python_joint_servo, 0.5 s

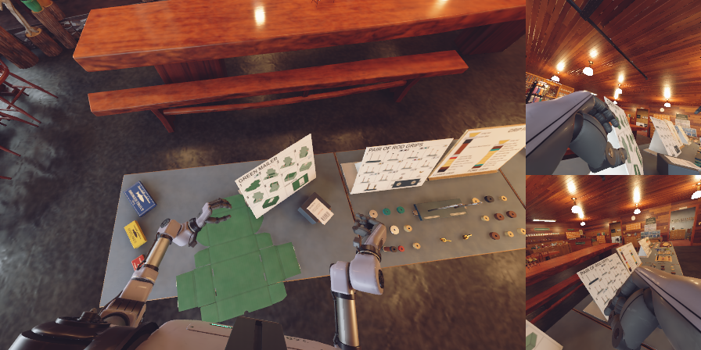R joints -36 5 126 -37 -38 100, 360 -334 1104, 68 21 -71, 43 -89 16, 0, tips 21 44 81, 20 46 124, 5 43 74, -11 40 66, -27 38 59. L joints -17 23 77 142 -62 -85, 328 180 979, 28 -90 -33, -76 0 -65, 35, tips 15 -22 124, 23 -71 125, 5 -72 126, -13 -72 122, -33 -73 110. Torso joints 678. Base. Head 8 68. Camera 216 8 1766, 36 5 -93, 14 -99 0
right.servo_j([-0.630, 0.096, 2.194, -0.652, -0.669, 1.753])
right.gripper.move(0.000)
right.move_thumb(0.021, 0.044, 0.081)
right.move_index(0.020, 0.046, 0.124)
right.move_middle(0.005, 0.043, 0.074)
right.move_ring(-0.011, 0.040, 0.066)
right.move_little(-0.027, 0.038, 0.059)
left.servo_j([-0.303, 0.394, 1.343, 2.487, -1.085, -1.480])
left.gripper.move(0.035)
left.move_thumb(0.015, -0.022, 0.124)
left.move_index(0.023, -0.071, 0.125)
left.move_middle(0.005, -0.072, 0.126)
left.move_ring(-0.013, -0.072, 0.122)
left.move_little(-0.033, -0.073, 0.110)
torso.move(0.678)
base.move(0.000, 0.000, 0.000)
head.move(0.140, 1.194)

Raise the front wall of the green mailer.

right.servo_j([-0.655, -0.064, 2.225, -0.166, -0.422, 0.950])
right.move_thumb(0.021, 0.044, 0.080)
right.move_index(0.020, 0.047, 0.125)
right.move_middle(0.005, 0.043, 0.075)
left.servo_j([-0.381, 0.355, 1.528, 2.320, -0.756, -1.070])
left.move_index(0.022, -0.072, 0.125)
head.move(0.137, 1.194)
